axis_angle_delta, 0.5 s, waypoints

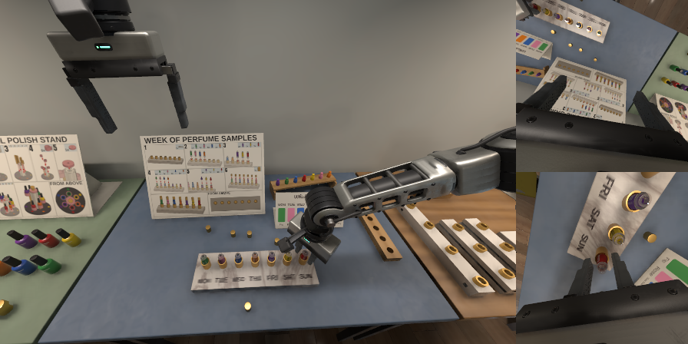R 318 -176 70, 0 0 -100, 83 55 0, 32. L 432 131 423, 0 0 -100, 0 100 0, 110. Base. Camera 124 -13 547, 76 -12 -64, -16 -99 0

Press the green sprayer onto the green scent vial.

right position: 2.3 -0.9 5.5; rotation: 0.57 0.80 0.17 0.3
left position: 0.0 -0.1 0.0; rotation: 0.18 0.98 0.04 0.1
base: 0.0 0.0 0.0
